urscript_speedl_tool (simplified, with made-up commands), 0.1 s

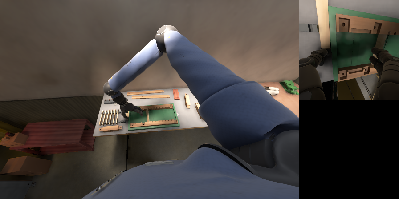R -145 788 462, 28 96 3, 96 -28 8, 130, tips 0 -77 177, 15 76 178, -15 76 178. Base. Head -15 50. Camera 837, 0 77 63, 100 0 0

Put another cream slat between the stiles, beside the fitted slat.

speedl(in_tool([0.044, 0.002, 0.001, 0.00, 0.00, 0.00]), a=5)
rq_move(37)
set_thumb([0.000, 0.000, 0.000])
set_index([0.000, 0.000, 0.000])
set_middle([0.000, 0.000, 0.000])
set_base([0.000, 0.000, 0.00])
set_head([0.00, 0.00])
